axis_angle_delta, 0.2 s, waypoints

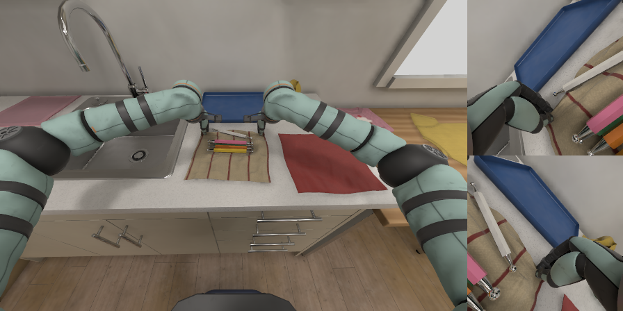R 643 -99 928, 0 0 -100, 100 0 0, 0, tips 13 38 103, 16 46 105, 4 44 104. L 643 104 929, -1 0 -100, -100 0 1, 0, tips 11 -39 102, 17 -46 105, 3 -46 104. Base. Head 0 35. Camera 192 0 1293, 68 0 -73, 0 -100 0

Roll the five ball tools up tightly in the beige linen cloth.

right position: 0.5 0.0 0.0; rotation: -0.11 -0.99 -0.09 0.1; thumb: 0.4 2.5 -1.4; index: 0.1 -1.9 -0.9; middle: 0.0 -0.8 -0.4
left position: 0.5 0.0 0.0; rotation: -0.16 -0.99 0.05 0.1; thumb: 0.6 -2.3 -1.3; index: -0.1 1.9 -1.0; middle: 0.1 1.0 -0.5
base: 0.0 0.0 0.0
